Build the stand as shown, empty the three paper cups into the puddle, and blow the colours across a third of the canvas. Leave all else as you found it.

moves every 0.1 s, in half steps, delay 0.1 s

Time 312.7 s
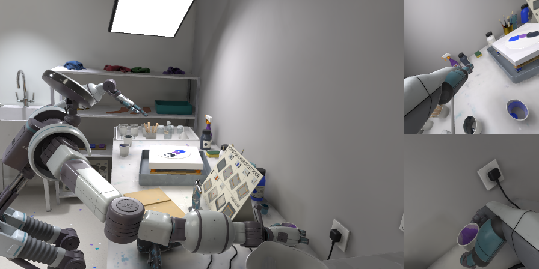C516 R600675532535542583592498462086t522504653i530611655m506611655e446639477 L381632784501600499403501474035t573372592i538323619m506310626e256629759

hold
R500498498 L500496500
R496486491 L504478497
R492470479 L507456494
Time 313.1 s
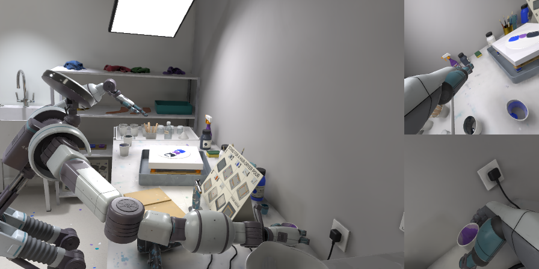C516 R600675532535542583592498462092t522502653i530614655m506614655e446639477 L381632784501600499403501474035t573372592i538323619m506310626e256629759

R487454466 L515444485499506494500
R484442462 L525444472498514488500
R485426466 L539444461496520482500
R487412476 L551442452494524479500
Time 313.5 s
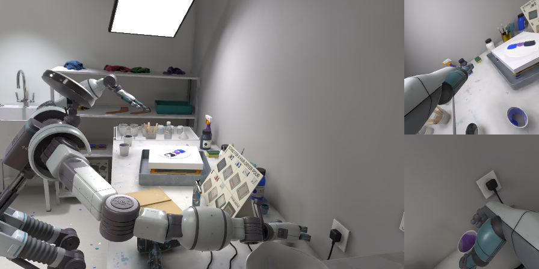C516 R598666526535542583592498462092t522502653i530614655m506614655e442634472 L385621780505600498402505479035t573372592i538323619m506310626e258622760

R485402489 L557442449494524479500
R481402496500498498500 L558442447494524479500
R457426501494490493500 L556442445493526477500
R431456500487484488500 L556442447493526475500
